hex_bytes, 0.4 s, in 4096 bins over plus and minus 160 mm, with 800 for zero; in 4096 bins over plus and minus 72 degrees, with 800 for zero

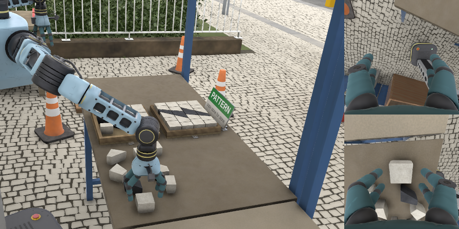R -34 746 973, 0 100 1, -97 0 -26, 77, tips 19 -46 131, 19 47 131, -19 47 131, -19 -47 131. L -619 556 1915, 0 100 0, 62 0 -79, 112, tips 19 66 131, 19 -66 131, -19 -66 131, -19 66 131. Base. Camera 1646, 3 44 90, 100 -7 0

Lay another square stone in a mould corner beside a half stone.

80A7F18047F88008094F98008008008008008008008008008008008008017FC802800800800000800800800800800800800800800800800800800800800
